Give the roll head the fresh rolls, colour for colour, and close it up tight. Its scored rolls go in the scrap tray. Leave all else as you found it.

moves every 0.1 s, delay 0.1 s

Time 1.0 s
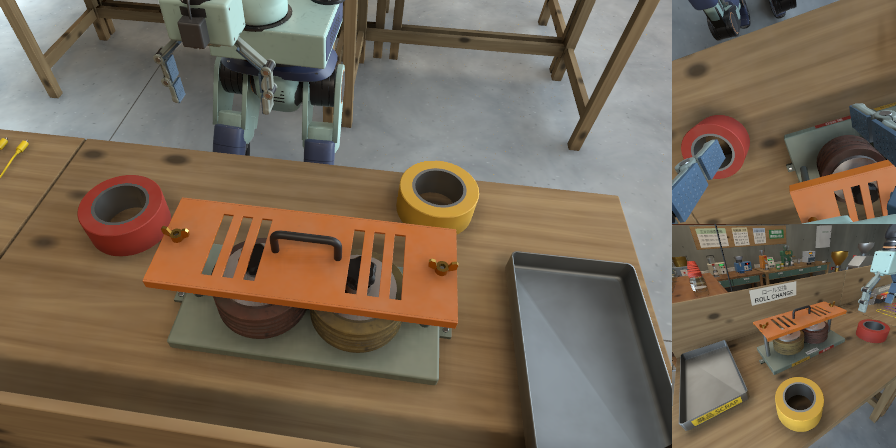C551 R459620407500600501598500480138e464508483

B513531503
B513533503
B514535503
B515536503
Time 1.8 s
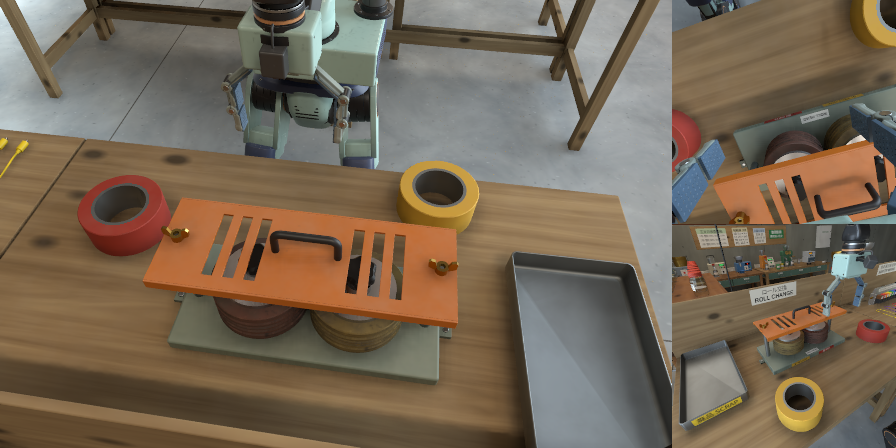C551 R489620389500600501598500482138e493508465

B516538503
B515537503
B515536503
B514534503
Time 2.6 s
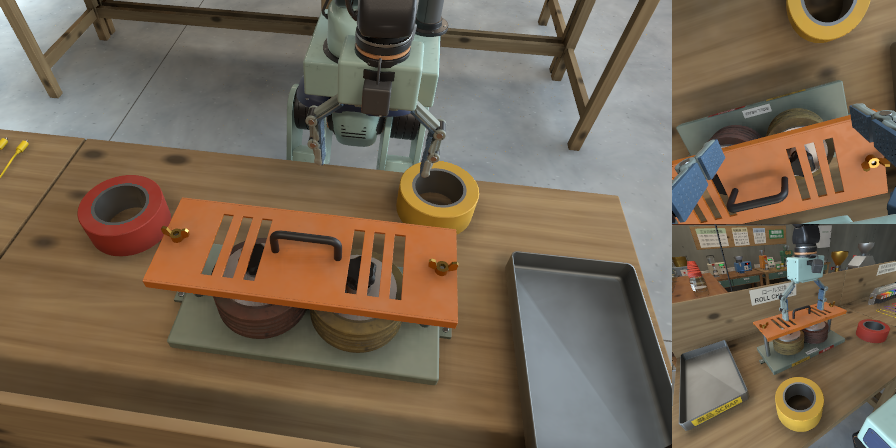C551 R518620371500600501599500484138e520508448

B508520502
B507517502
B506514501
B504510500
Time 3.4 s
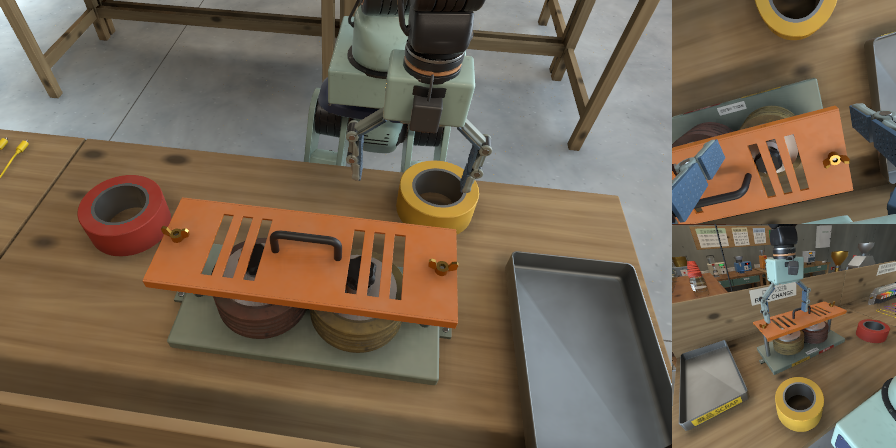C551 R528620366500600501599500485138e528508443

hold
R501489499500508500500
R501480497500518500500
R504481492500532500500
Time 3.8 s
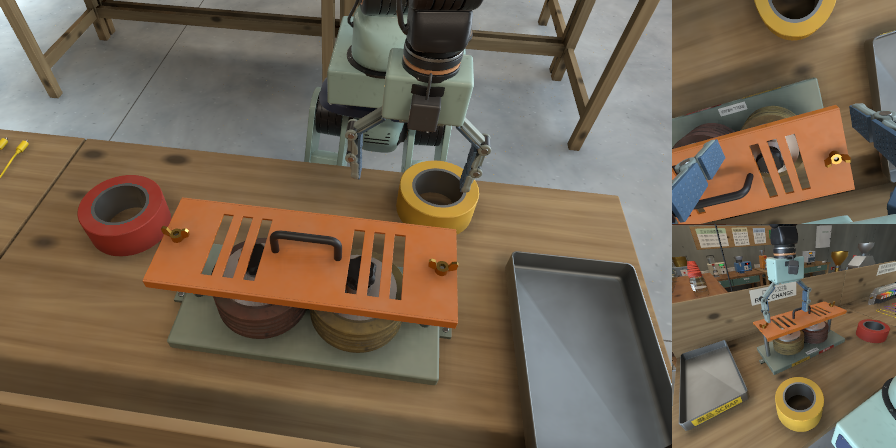C551 R528617365500600501597500476138e528508444

R506488487500545499460
R507496484500551499460
R507501484500553500460
R507504485500553500460
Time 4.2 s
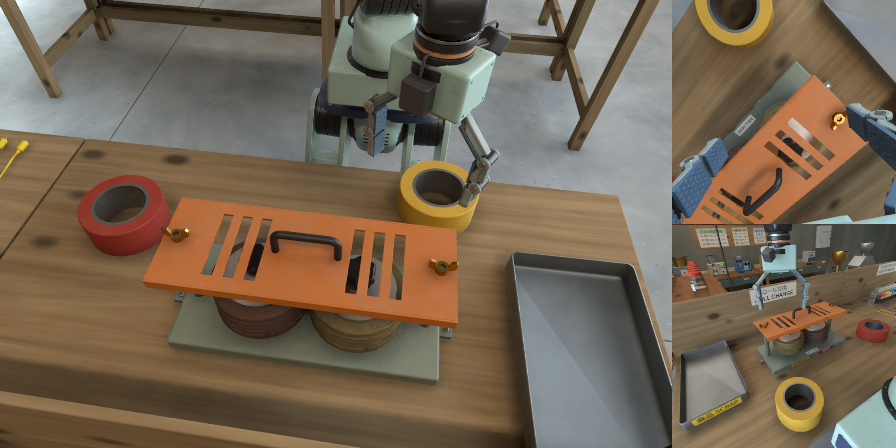C551 R531612360500600500561500421122e530509440

R507505486500552500460
R506506487500552499460
R505506487499552500466
R506506487499552500500
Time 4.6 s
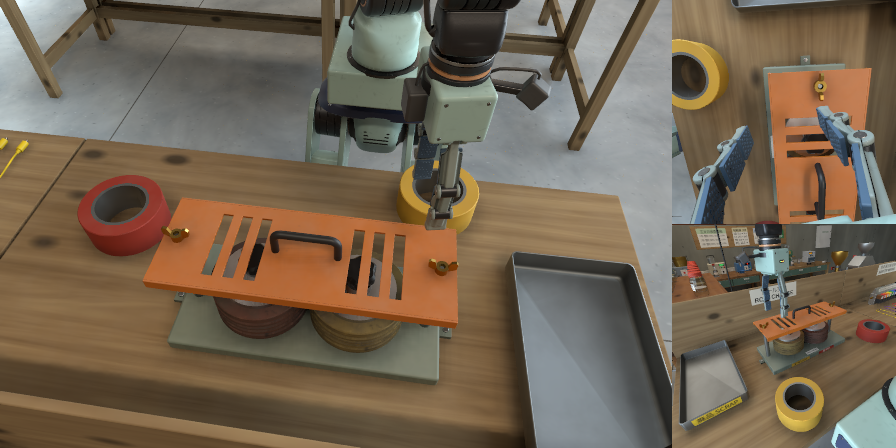C551 R533615353500600501487501401064e533511434

R507507487500553500500
R506506486500552500500
R506507486500552500500
R506507486499553500500
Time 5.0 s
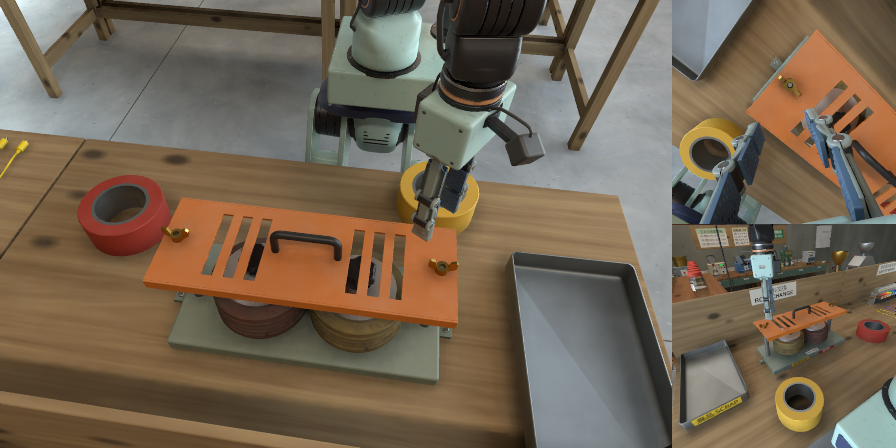C551 R536617347500600501420500440052e538514428

R507508485499551500500e517509487
R506508486500540499500e531513487
R505507488500527499500e546519488
R505505490500519500500e550522490
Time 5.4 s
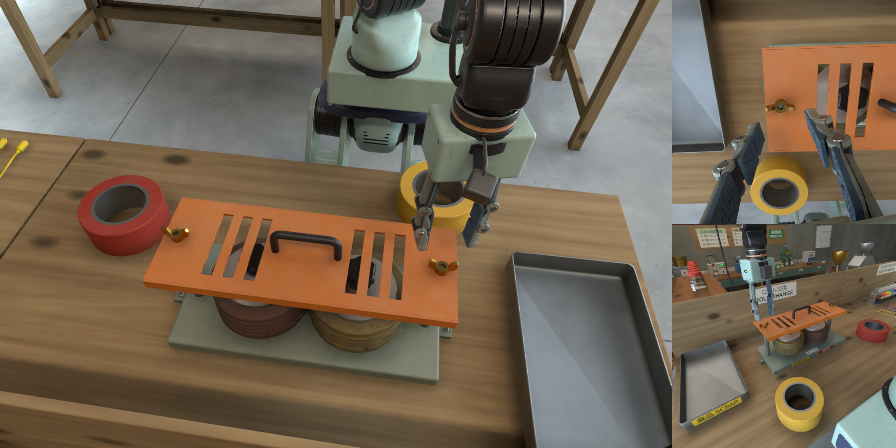C551 R538621341501600501400501502052e551520422

R504501493499511501500e533516494
Re512505499
hold
R499500501500500500500
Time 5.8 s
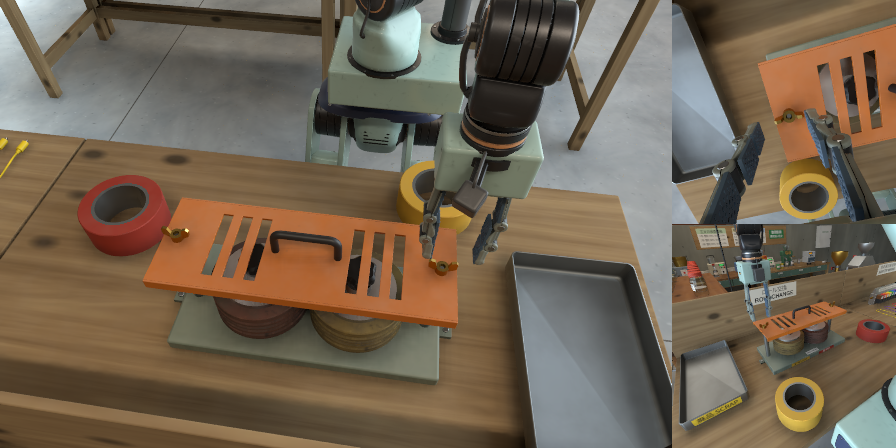C551 R540621339500600500401500515052e559524421

R499502500
R497511502e505504497
R495519504e510508495
R496521503e508508494
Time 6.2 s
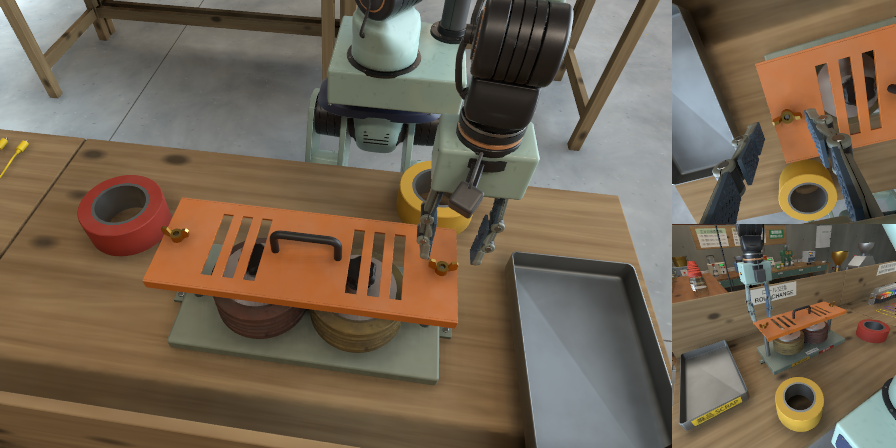C551 R539625340500600500401500515052e561526420

R499517500500500500500
R499510500
hold
hold
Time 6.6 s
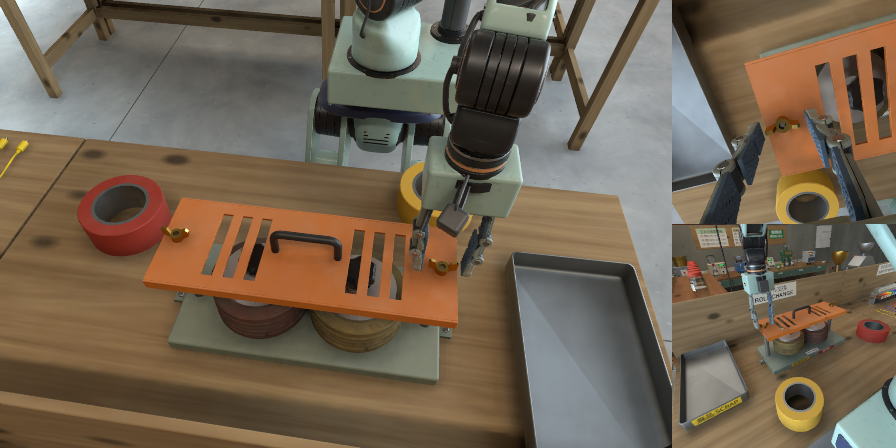C551 R538631340500600500401500515052e562528418

R501499500500500500475
hold
R500500500
hold
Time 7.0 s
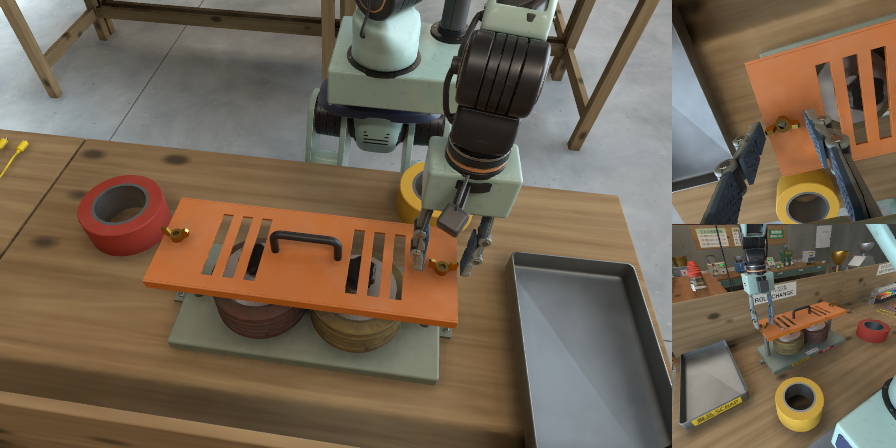C551 R539630340500600500401500515040e562527418

hold
hold
hold
hold
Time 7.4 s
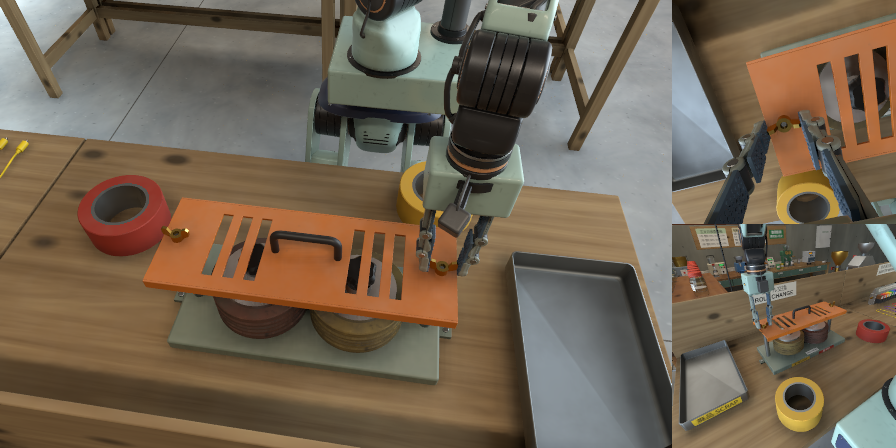C551 R539630340500600500401500515038e562527418

R498500500500476500500
R498500500500451501500
R498500500500442501500
R498500500500442500500
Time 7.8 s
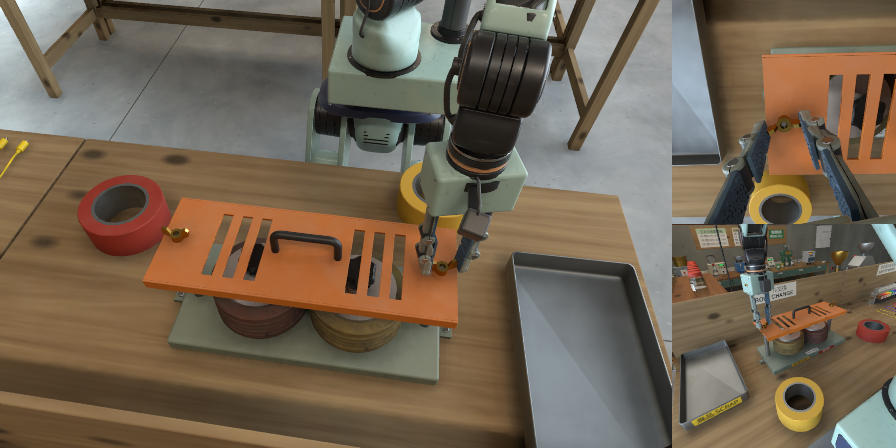C551 R539630340500600500405500470038e557525418

R498500500499441500500
R498500500499441500500
R499500500499441501500
R499500500499442501500
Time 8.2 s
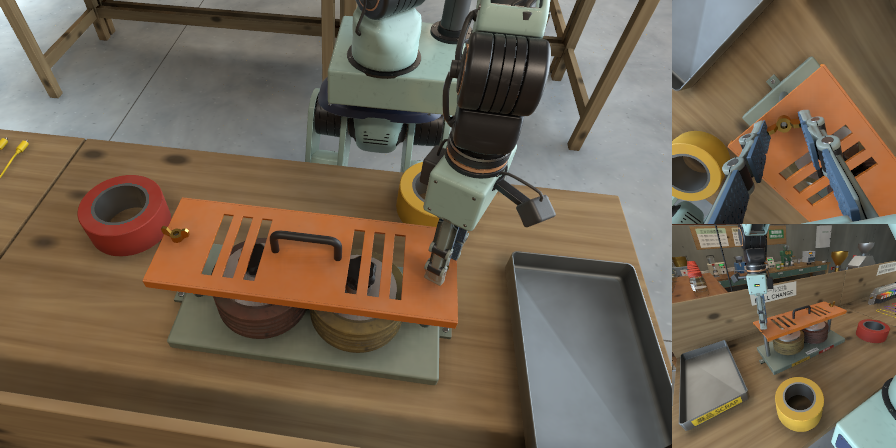C551 R539630340501600501462501407038e550522418

R499500501499441501500
R499500501499441500500
R499500501499441500500
R499500501499442500500
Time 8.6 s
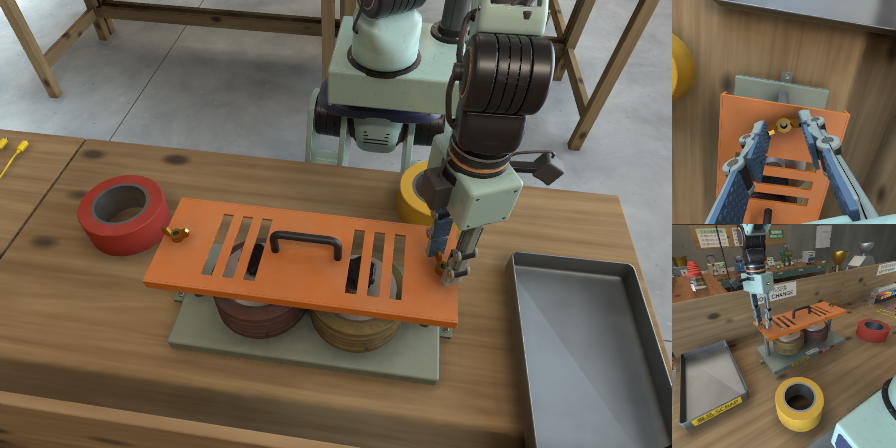C551 R539630340500600501547501412038e543521418

R499500501500441500500
R498500501500441500500e489498500
R498500501500441500500
R498500501500441500500
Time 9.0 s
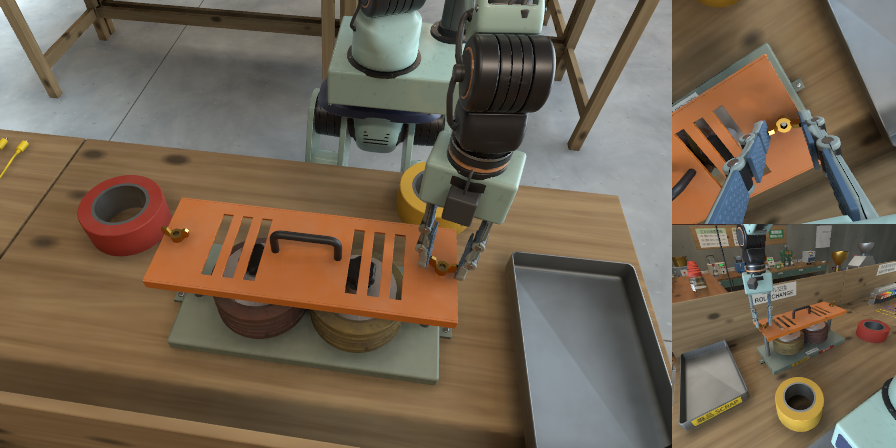C551 R539630340500600500598500480038e538520418

R498499501500441500500
R498499501500442500500
R498499501500443500500
R498499501500442501500
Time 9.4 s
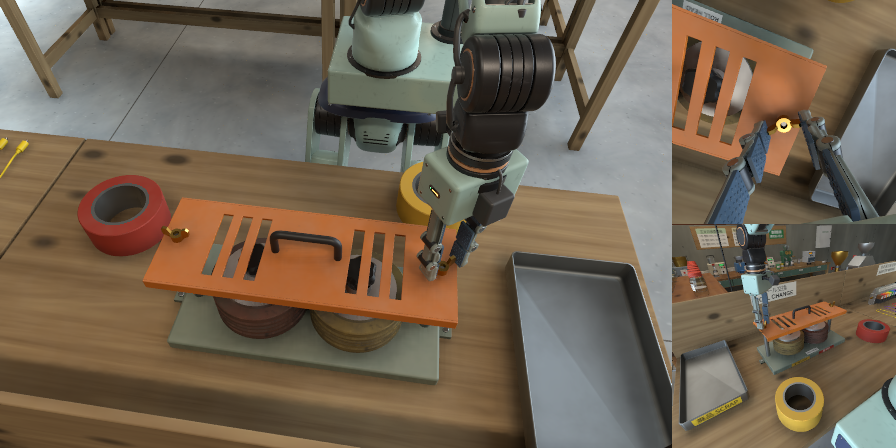C551 R539630340500600500577500563038e533519418

R498499501500442501500
R498499501499442500500
R498499501499442500500
R498499501499442501500
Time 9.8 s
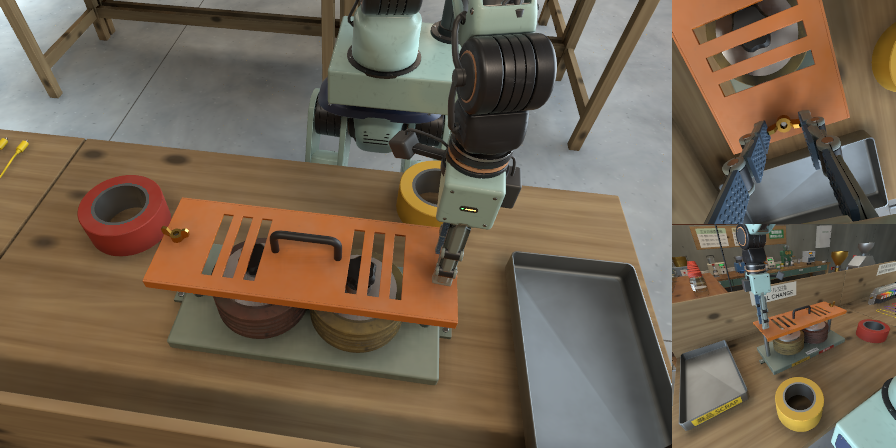C551 R539630340501600501501499600038e527520417

R498499501499442501500e492500500
R498499501499441500500
R498499500499441500500
R498499500499441500500
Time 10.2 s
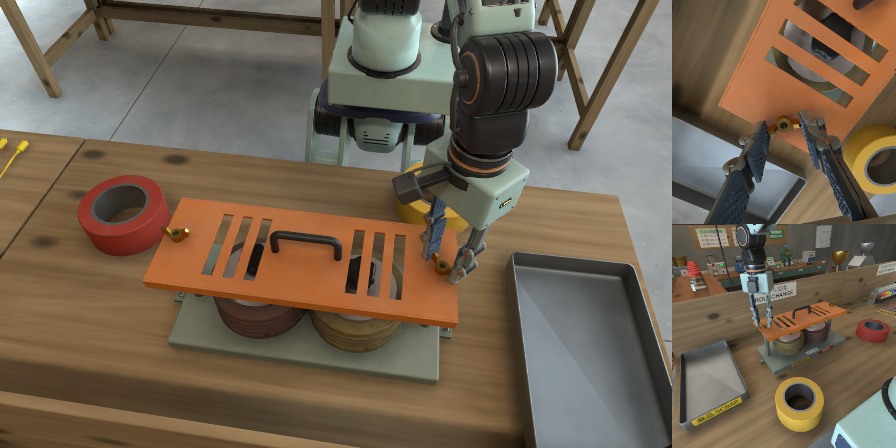C551 R539630340500600501423500564038e523520417

R498499500499442500500
R498499500499446500500
R498499500500467500500
R498499500500488500514
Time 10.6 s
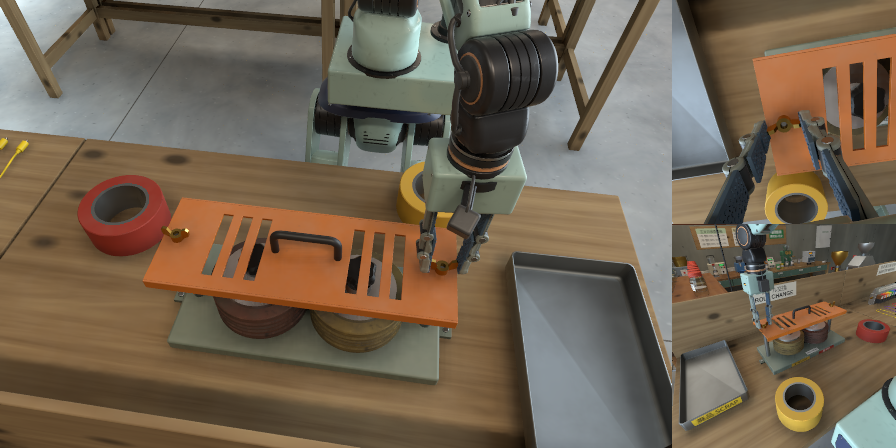C551 R539630340500600500401500489038e518521416

Re495501500
hold
hold
hold
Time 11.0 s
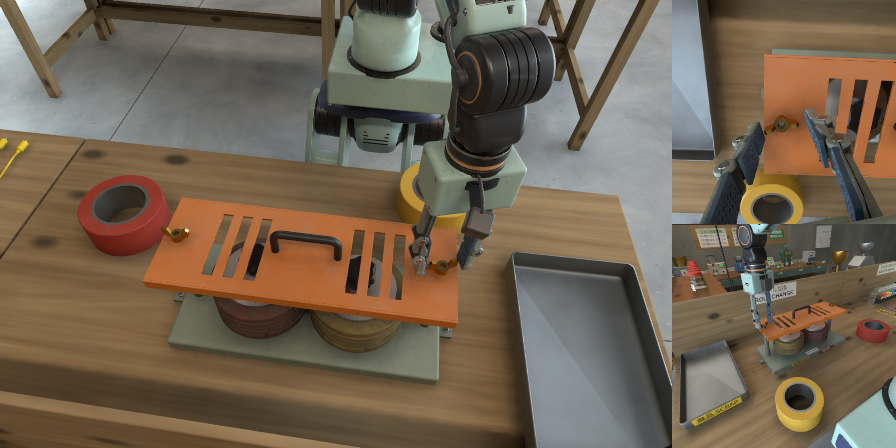C551 R538630340500600500401500485052e517521416

hold
hold
R500500500500525500500
R500500500500550500500
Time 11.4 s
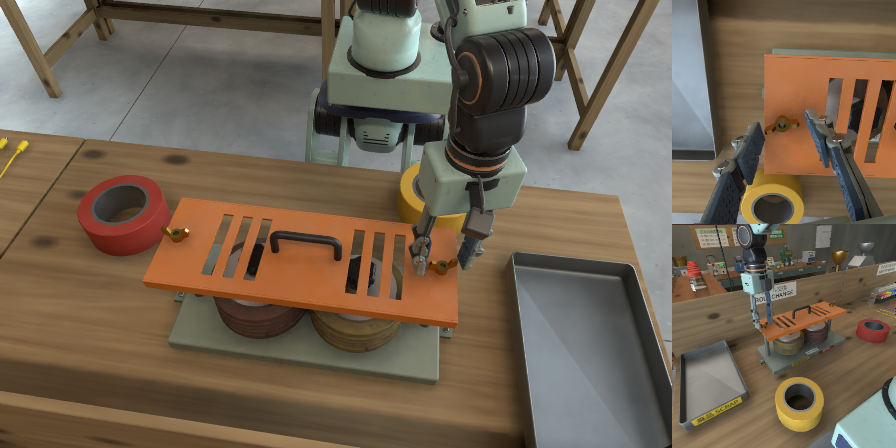C551 R538630340500600500400500500052e518521416

R501500500500558500500
R500500500500559500500
R500500500500559500500
R500500500500559499500
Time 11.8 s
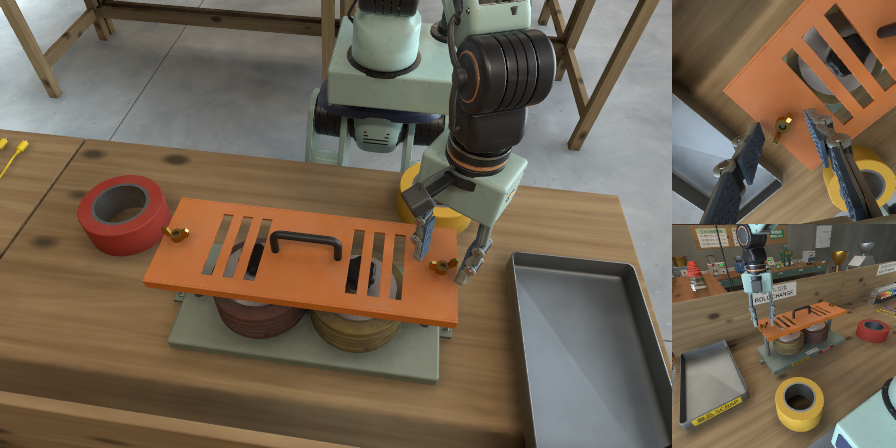C551 R538630340500600500436500577052e523520417

R500500500500560499500
R500500500500560500500
R500500500500560500500
R500500500500560500500
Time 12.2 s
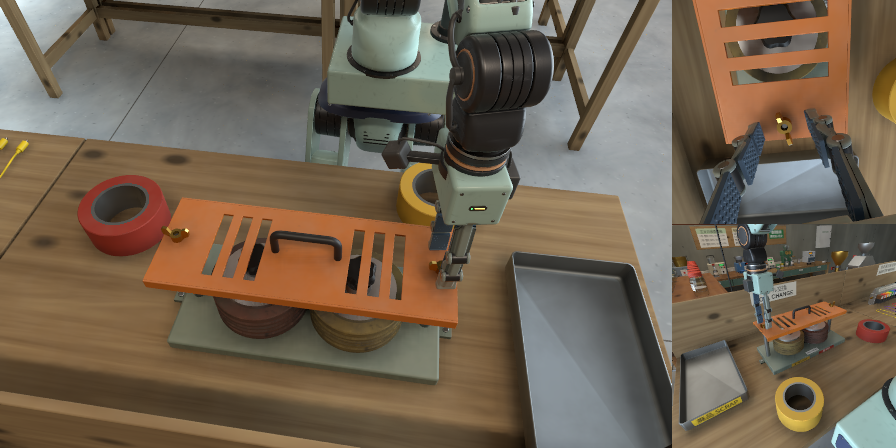C551 R538630340500600500521500598052e528519418

R500500500501559500500
R500500500501559499500
R500500500500560499500
R500500501500560500500
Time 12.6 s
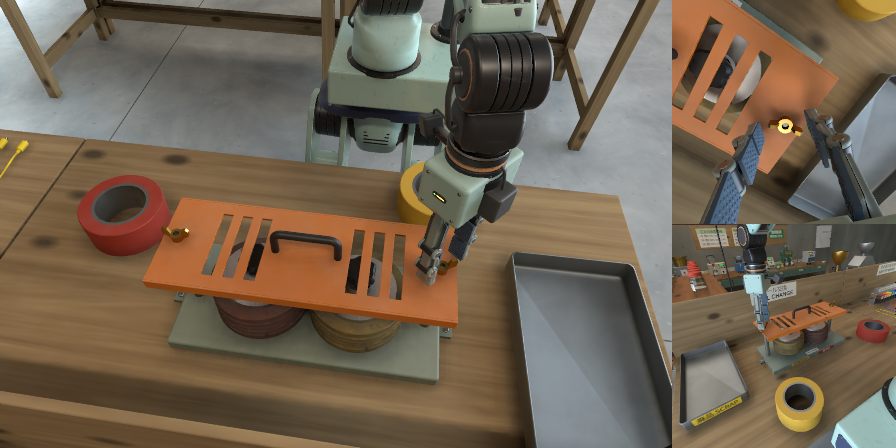C551 R538630340500600500590499544052e533519418

R500500500500559500500
R500500500500560500500
R500500500500560500500
R500500500500560500500
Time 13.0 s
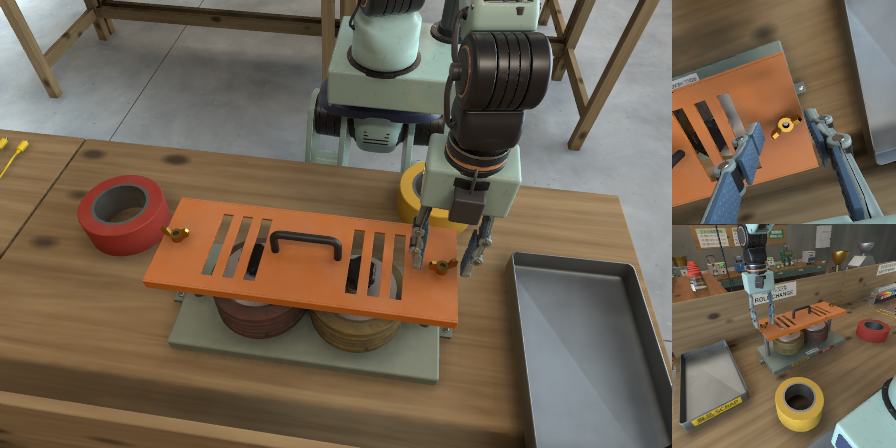C551 R538630340500600500591500458052e538520419

R500500500500559499500
R500500500500560499500
R500500500501559500500
R501500500501559500500e518504500
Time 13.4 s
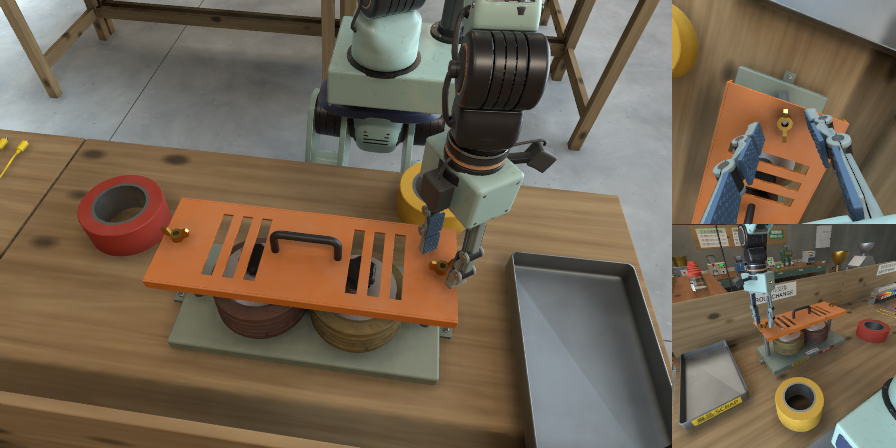C551 R538630340500600500524500403052e543520419

R501501500500560500500
R500500500500559500500
R499500500500559500500
R500500500500560500500
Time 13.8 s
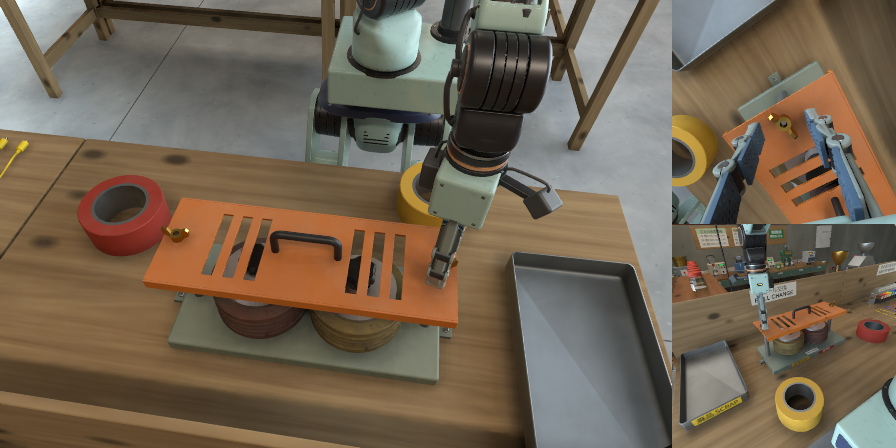C551 R538630340500600500439500421052e551522419

R501501501500560500500
R500501500500556500500
R500500500500535500500
R500500500500512500475
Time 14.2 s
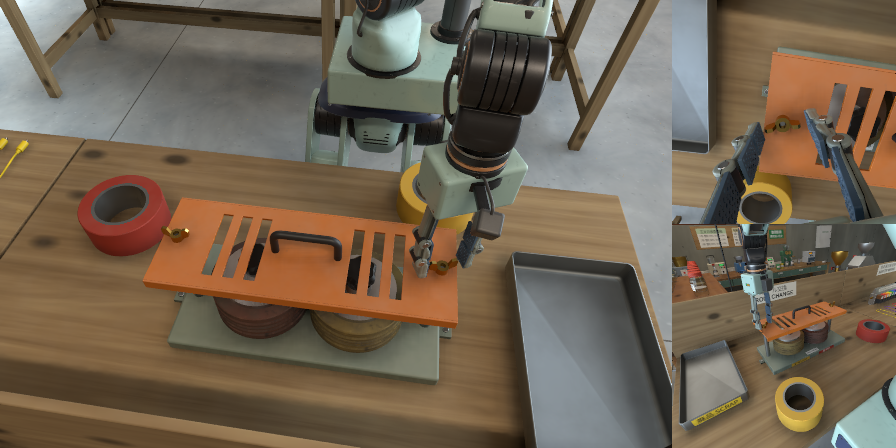C551 R538630340500600500401500483052e556524419

hold
hold
hold
hold
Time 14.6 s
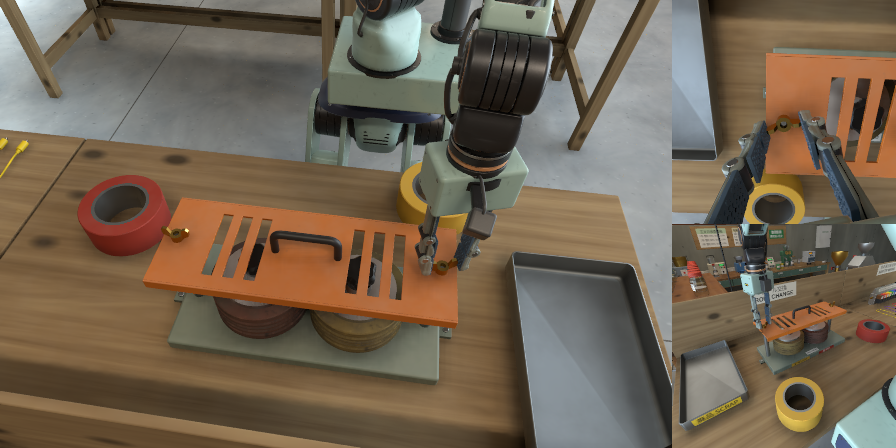C551 R539630340500600500401500485038e556524419

hold
hold
hold
R499500500500475500500
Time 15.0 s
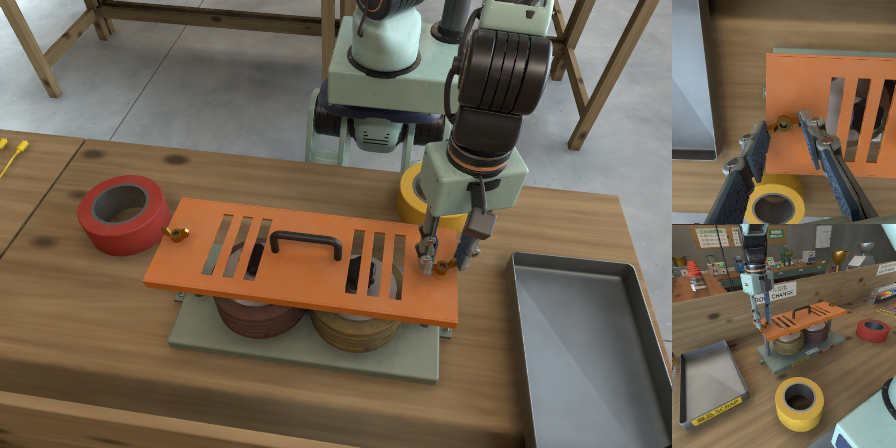C551 R539630340500600500401500485038e556524419

R499500500500450500500
R499500500500441500500
R499500500500440500500
R499500500499441500500
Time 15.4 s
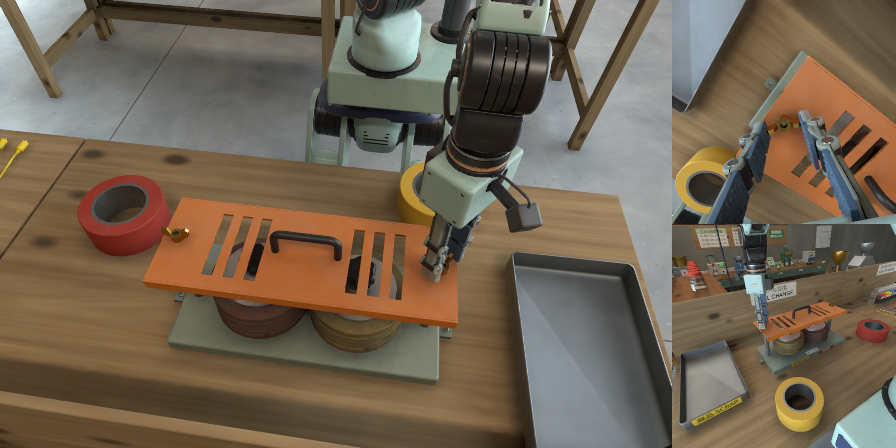C551 R538630340500600501442501418038e550522418

R499500500499439500500
R500500500499439501500
R500500500499441501500
R500500501499440500500
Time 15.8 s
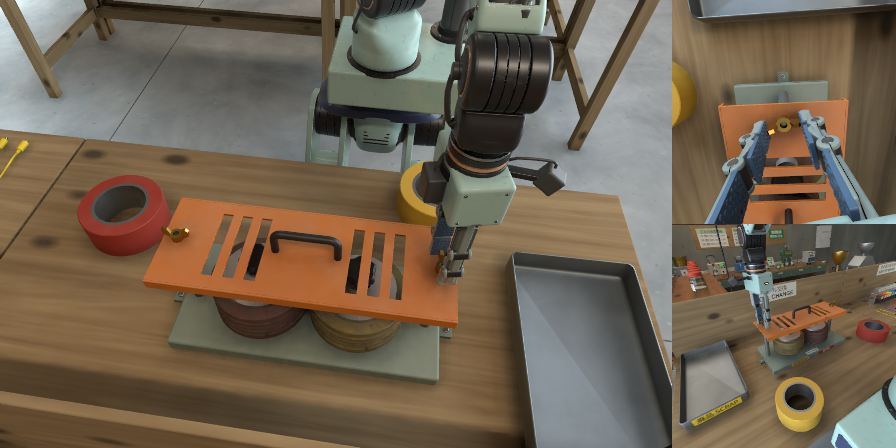C551 R538630340500600501529501404038e543521418

R500500501500441500500
R500500501500441500500
R500500501500440500500
R499500501500440500500e490498500
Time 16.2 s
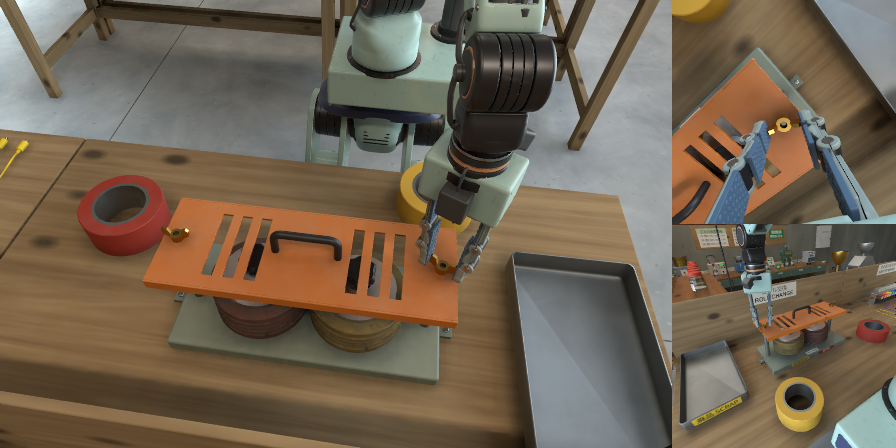C551 R539630340500600500593500463038e537520418

R499500502500440500500
R499500502500440500500
R499500502500440500500
R499500502500441501500
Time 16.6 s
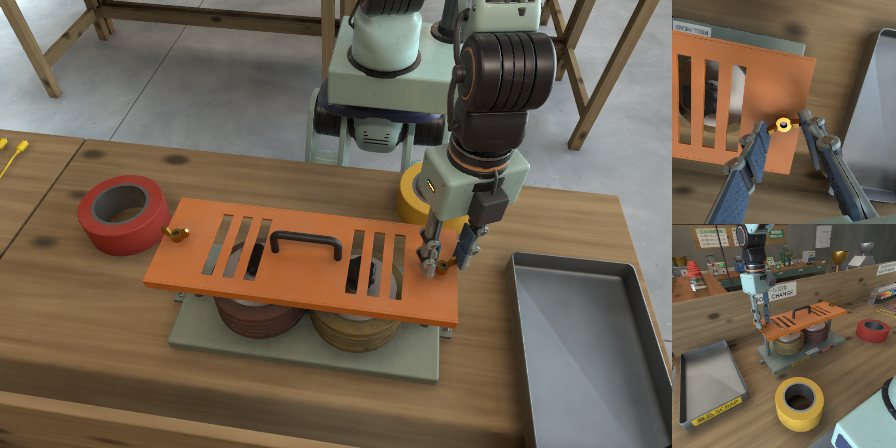C551 R539630340500600500587500549038e533519418

R499500501500440501500
R499500501500440501500
R498500501500441501500
R498500501500440501500
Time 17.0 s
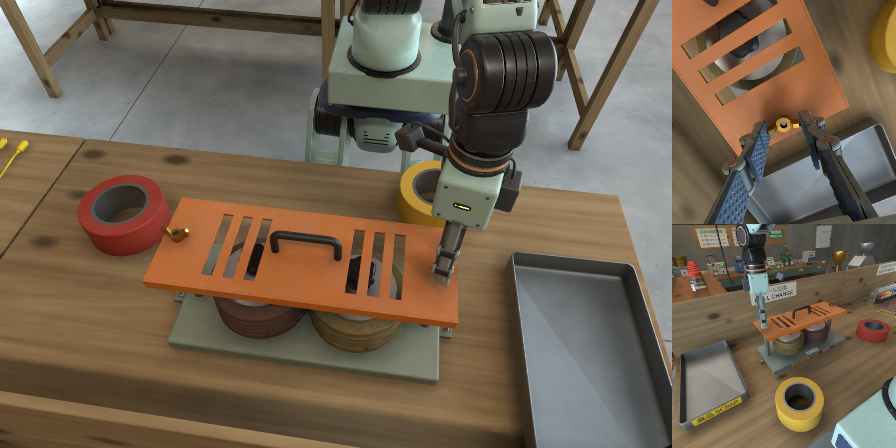C551 R539630340500600501515499599038e527519417

R498500501499441501500
R498500501499440500500
R498500500500440500500
R499500500499441500500
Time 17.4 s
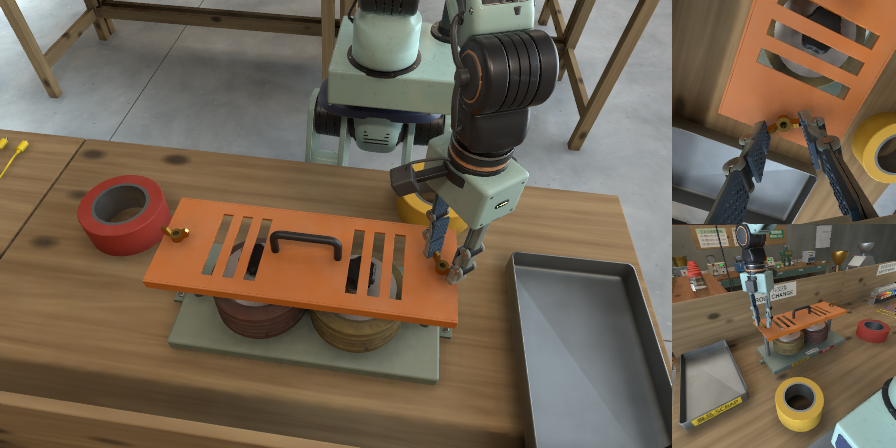C551 R539630340500600501433499574038e522520416

R499500500499440500500e490502500
R499500500500440500500
R499500500500444500500
R499500500500465500500
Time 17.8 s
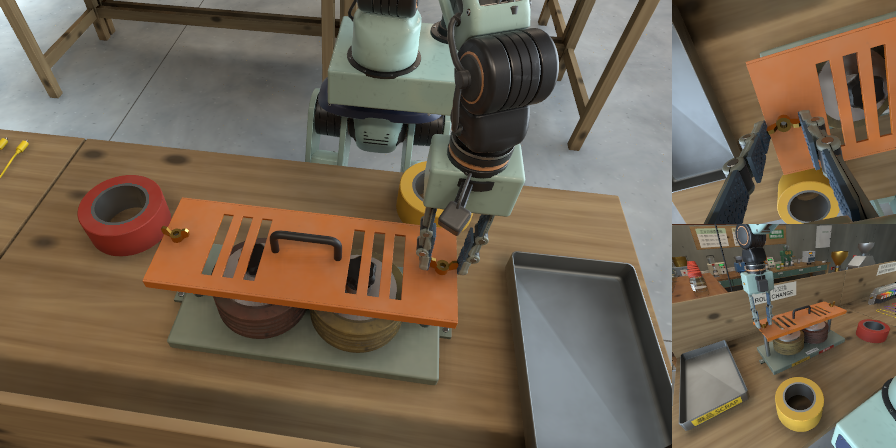C551 R539630340500600500400500495038e517521416

R500500499500488500514
hold
R500500500
R500501501500500500500
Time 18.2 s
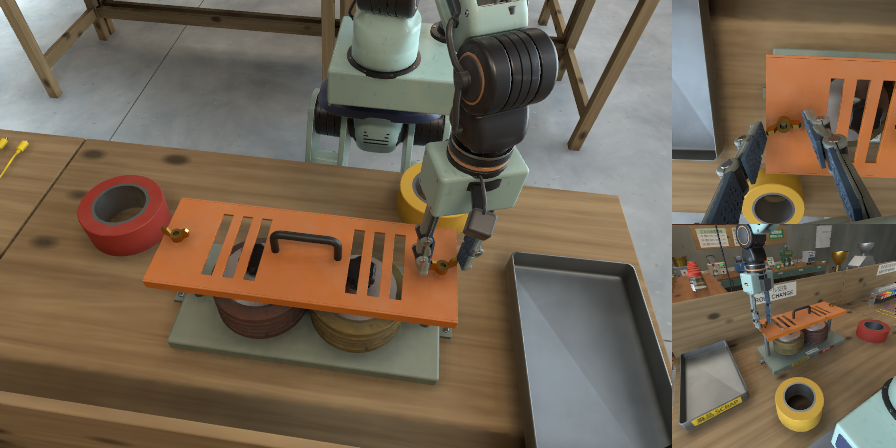C551 R539630340500600500401500485052e516522416

hold
hold
hold
R500500500500525500500
R500500500500550500500
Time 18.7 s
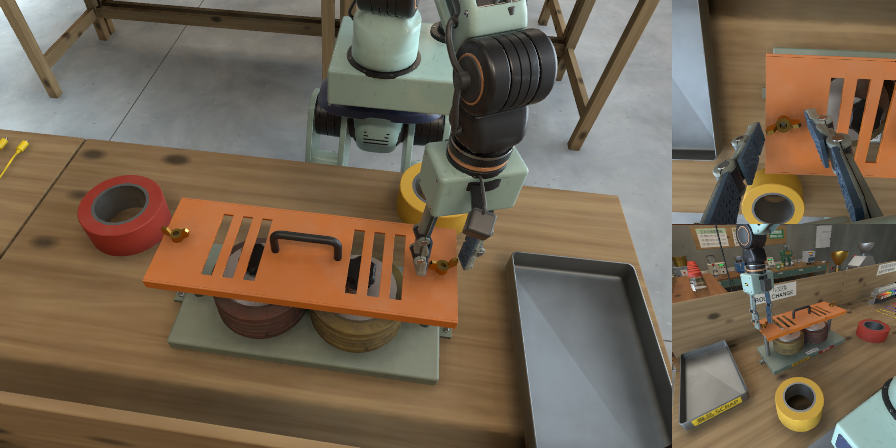C551 R539630340500600500401500488052e517521416

R501499500500560500500
R500499500500559500500
R499500500500559500500
R500500500500560500500
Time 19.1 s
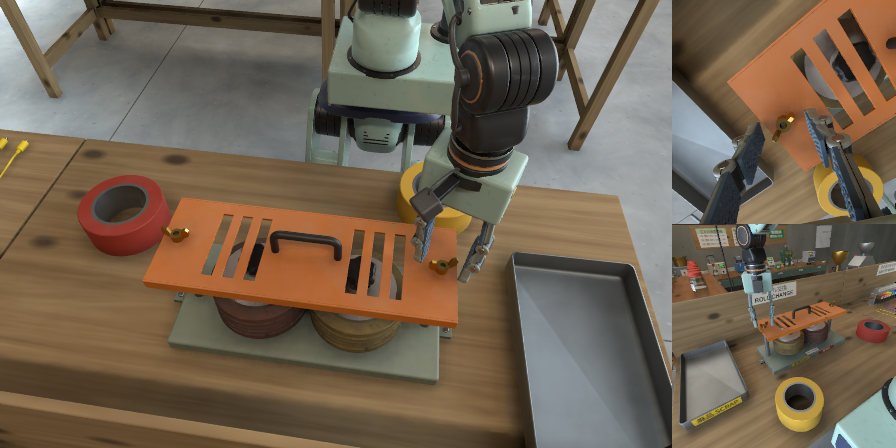C551 R538630340500600500428500569052e522520417

R500500500500560500500
R500500500500560500500
R500500500500559499500
R500500500500559499500
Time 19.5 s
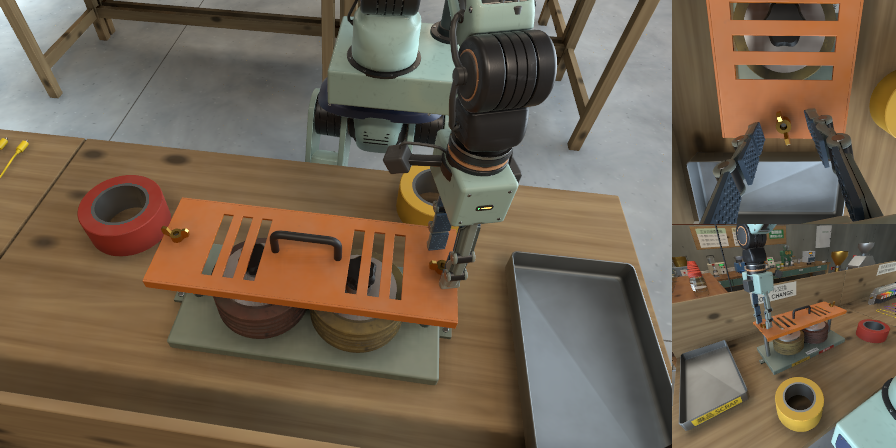C551 R539630340500600500510500600052e528519418

R500499500500560500500
R500500500500559500500
R500500500500559500500
R500500500501559500500
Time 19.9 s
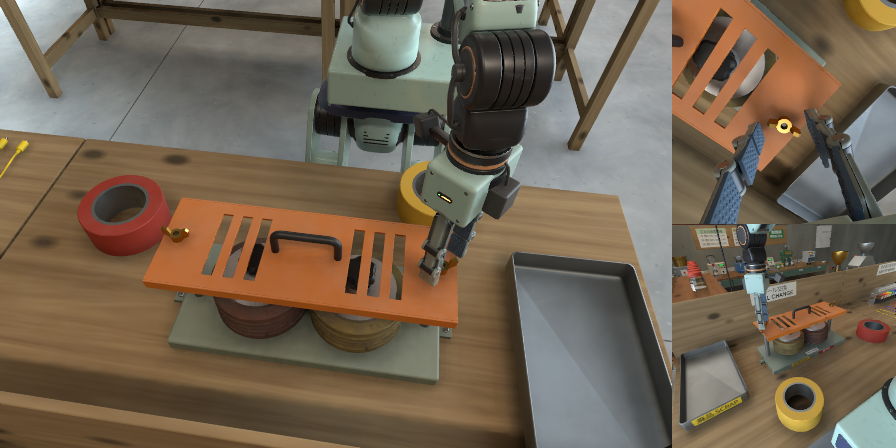C551 R538630340500600500584500554052e533519418

R500500499500559499500e515501500
R500500500500560499500
R500500501500559500500
R500500500501559500500
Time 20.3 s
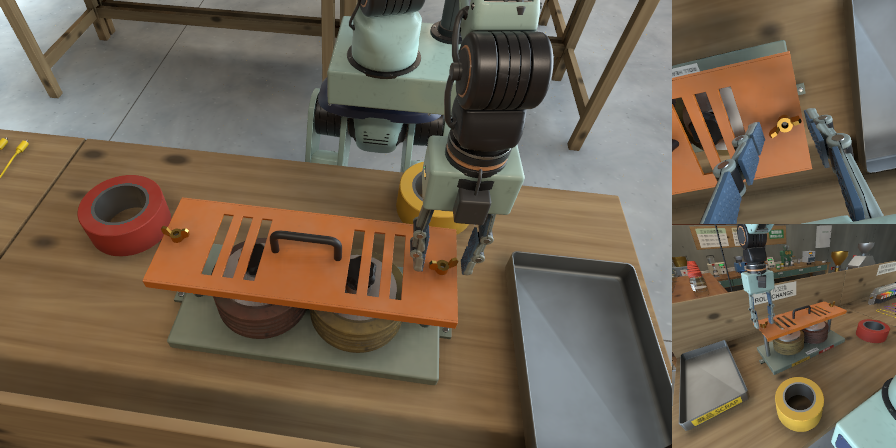C551 R538630340500600500595500468052e539520419

R500500500500559500500
R500500500500560500500
R500500501500560500500
R500500500500560500500
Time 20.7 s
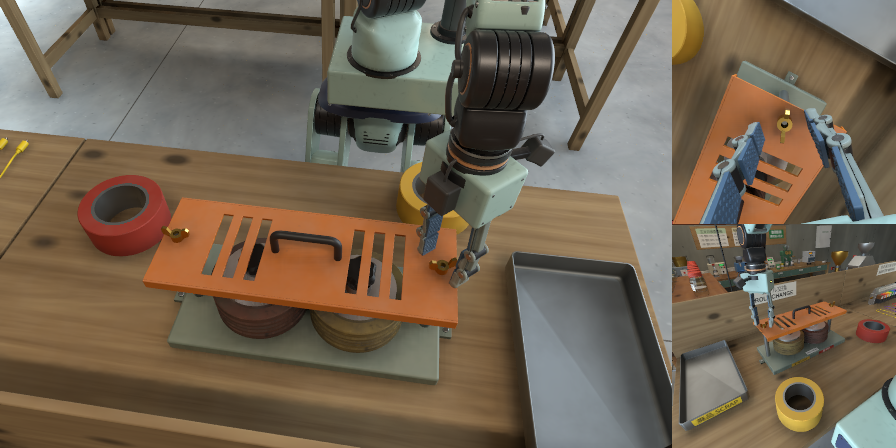C551 R538630340500600500535500406052e544520419

R500500500500559499500
R500500500500560499500
R499500500500559500500
R500500500500559500500
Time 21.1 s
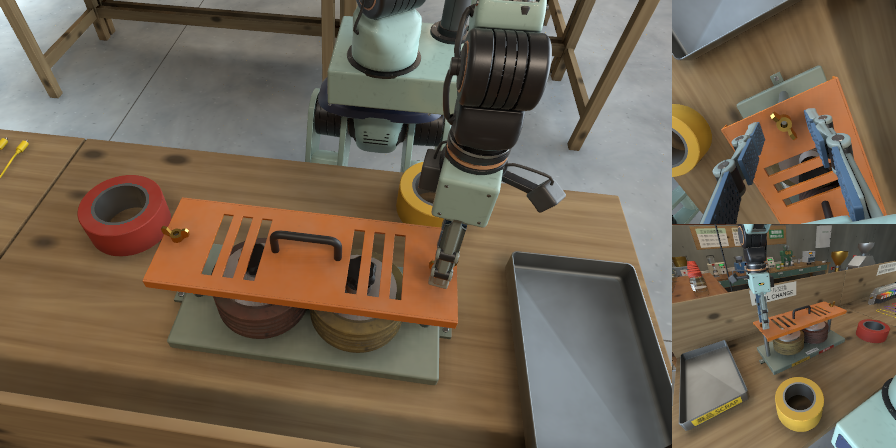C551 R538630340500600500448500415052e550522419

R500500500500559500500e519507499
R500500500500556500500
R501500499500535500500
R500500500500512500475
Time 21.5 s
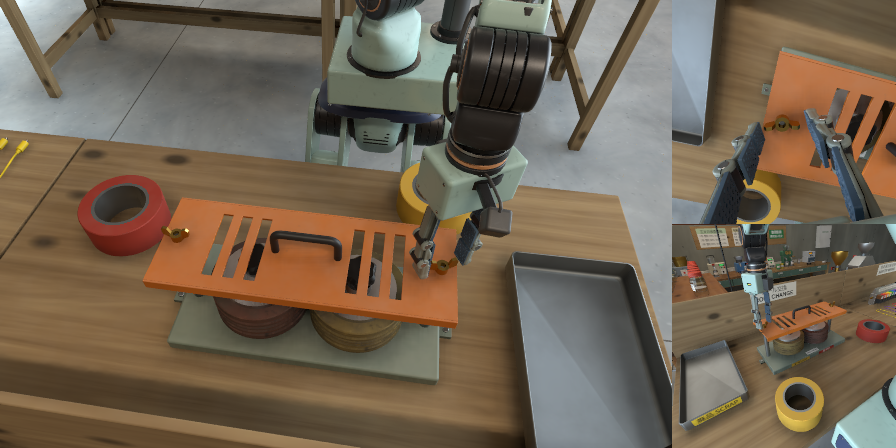C551 R538630340500600500402500480052e556524419

hold
R499500500500500500500
hold
hold
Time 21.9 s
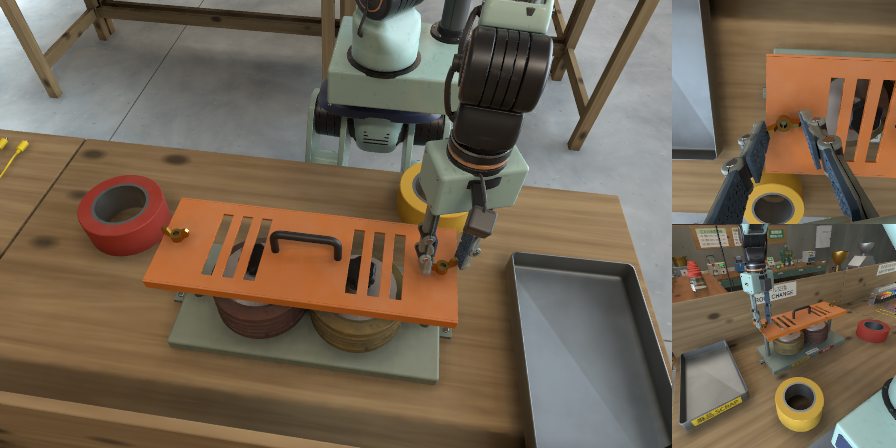C551 R539630340500600500401500485038e557524419

hold
hold
hold
R499500500500475500500
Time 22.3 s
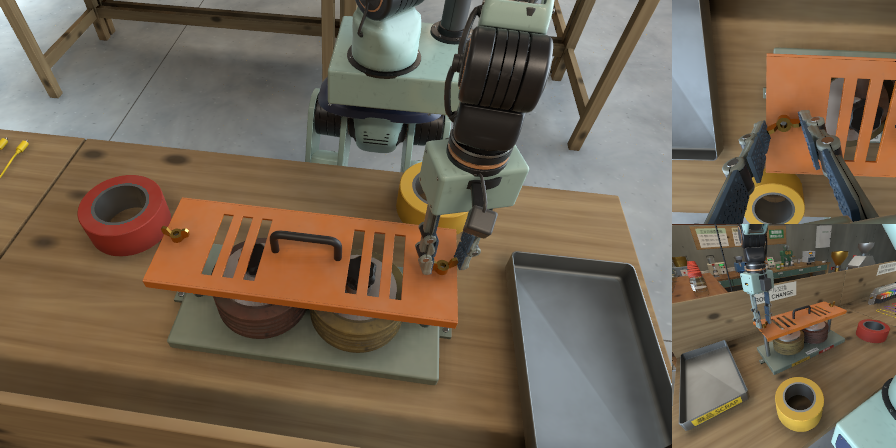C551 R539630340500600500401500485038e556524419

R499500500500450500500
R499500500500440501500
R499500500500440501500
R499500500500440500500
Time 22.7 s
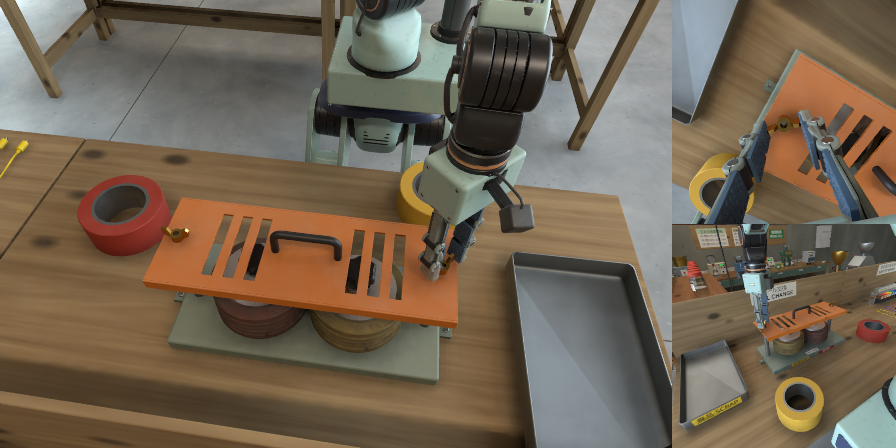C551 R539630340500600500434500425038e550522419

R499500500500441500500
R499500500499441501500
R499500500499441500500
R499500501500441500500
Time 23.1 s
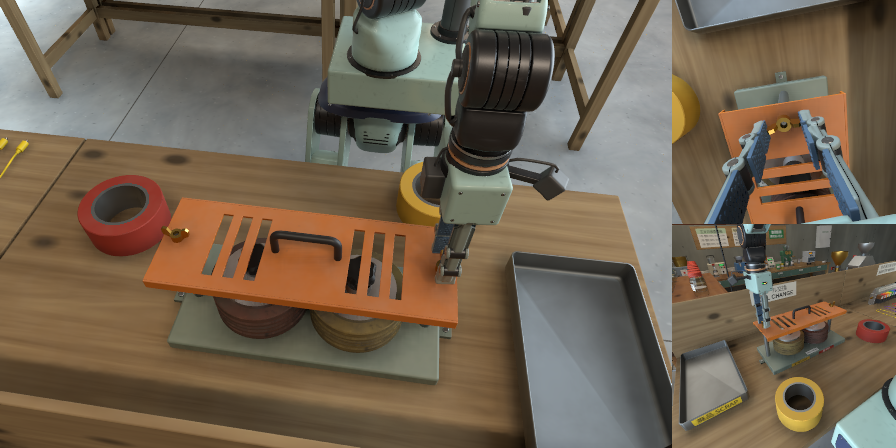C551 R538630340500600500517500402038e543520418

R499500501499441500500
R499500501499441500500
R499500501500440500500
R499500501500440500500
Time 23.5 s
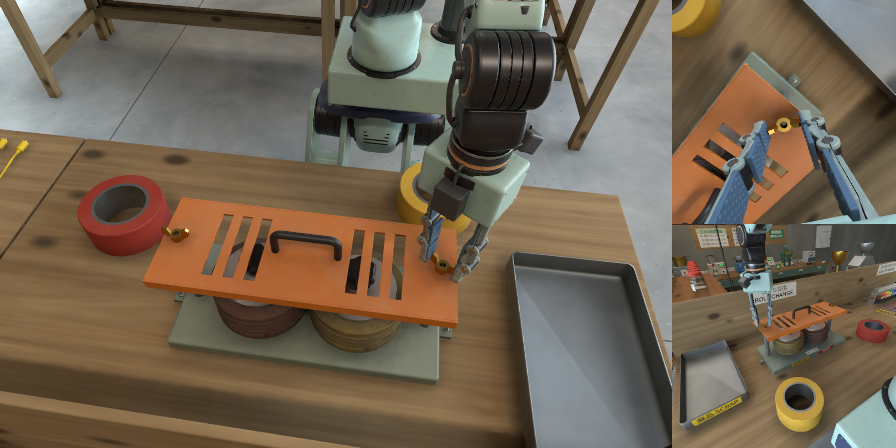C551 R539630340500600500587500451038e538520418

R499501501500441500500
R499501501500440500500
R499501501500440501500
R499501501500441501500
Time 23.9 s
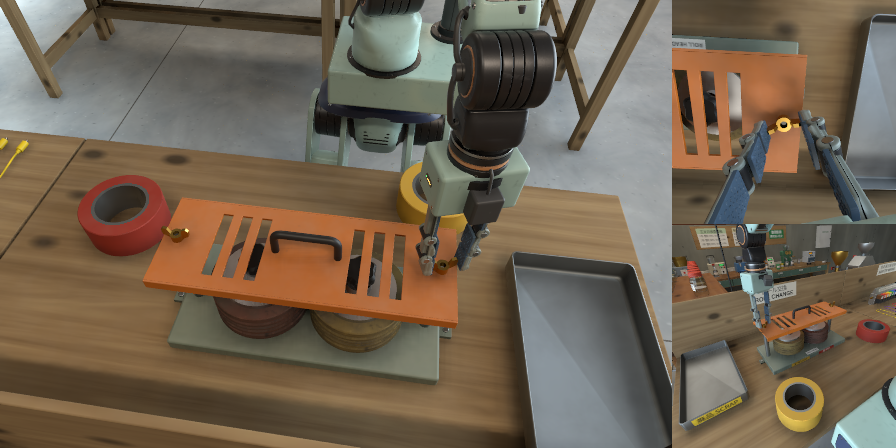C551 R539630340500600500592500538038e532519418

R499501501500441501500e492500500
R499501501500440501500
R499501501499440501500
R498501501499441501500
